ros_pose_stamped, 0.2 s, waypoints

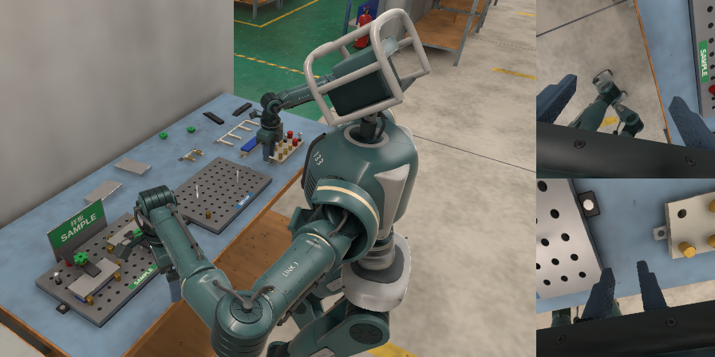R 366 -360 77, 0 -1 -100, -22 -98 1, 28. L 373 349 194, 0 0 -100, 72 -70 0, 110. Base. Camera -1 888 941, 23 -77 -60, -95 -31 5
right_pose: {position: {x: 0.3659, y: -0.3600, z: 0.0773}, orientation: {x: 0.994, y: -0.110, z: -0.002, w: 0.003}}
right_gripper: {position: 0.0277}
left_pose: {position: {x: 0.3731, y: 0.3491, z: 0.1943}, orientation: {x: 0.921, y: 0.389, z: -0.002, w: 0.000}}
left_gripper: {position: 0.1100}
base: {forward: 0.0000, left: 0.0000, turn_left: 0.000}

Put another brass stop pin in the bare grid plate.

right_pose: {position: {x: 0.3532, y: -0.4078, z: 0.0683}, orientation: {x: 0.994, y: -0.111, z: -0.002, w: 0.006}}
left_pose: {position: {x: 0.3732, y: 0.3492, z: 0.1945}, orientation: {x: 0.922, y: 0.388, z: -0.003, w: 0.000}}
base: {forward: -0.0001, left: -0.0001, turn_left: 0.000}
